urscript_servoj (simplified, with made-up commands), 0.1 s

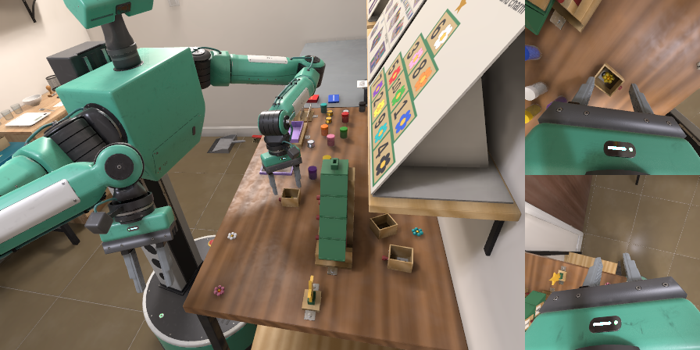R joints 117 83 -104 139 -102 105 -72, 408 -427 247, 24 -35 -91, -84 -55 -1, 40. L joints 74 36 -90 127 67 -83 42, 439 72 65, 13 -13 -98, -75 -66 -1, 66. Torso joints 606. Base. Camera 781 -629 697, -41 69 -59, 90 41 -14
right: servoj([2.0400, 1.4536, -1.8077, 2.4198, -1.7852, 1.8268, -1.2536])
right: rq_move(163)
left: servoj([1.2929, 0.6315, -1.5645, 2.2084, 1.1626, -1.4472, 0.7284])
left: rq_move(102)
set_torso([0.606])
set_base([0.000, 0.000, 0.0000])

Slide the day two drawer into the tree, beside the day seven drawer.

left: servoj([1.2412, 0.6354, -1.5433, 2.2783, 1.0072, -1.4824, 1.0635])
set_base([0.000, 0.000, 0.0001])
